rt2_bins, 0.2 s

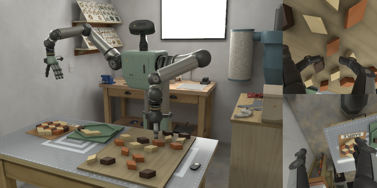R 445 -532 1274, 0 0 -100, 0 100 0, 126, tips 0 -75 145, 23 74 147, 0 74 147, -23 74 147. L 478 367 1023, 1 0 -100, 80 60 0, 43, tips 0 31 129, 23 -102 129, 0 -29 131, -23 -103 129. Base. Camera 1565 1071 1570, -79 -57 -23, -58 81 -2

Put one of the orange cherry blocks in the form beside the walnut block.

0 128 128 128 128 128 128 0 128 128 128 128 128 128 128 128 128 128 128 128 126 137 124 128 128 136 168 128 128 128 128 128 128 128 128 128 128 128 128 128 128 128
